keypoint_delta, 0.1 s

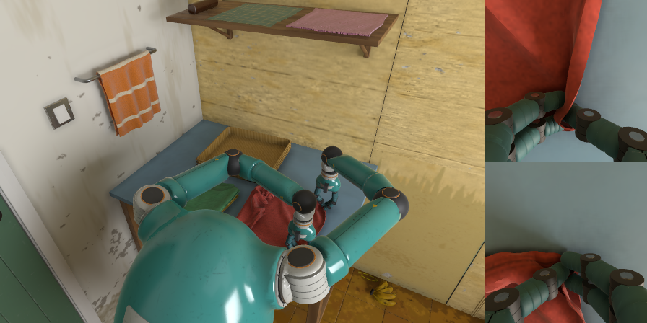R 286 919 928, 0 100 1, 91 0 -41, 0, tips 0 -6 147, 12 4 147, -12 5 148. L 158 922 705, 1 100 -1, 85 -1 -53, 0, tips 0 4 142, 12 -7 144, -12 -6 144. Base. Camera 1718, -2 60 80, 100 4 0

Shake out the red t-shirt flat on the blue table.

R501503500500500499500500499t500529481i500478487m500476486 L500502500t500476484i500521489m500519490
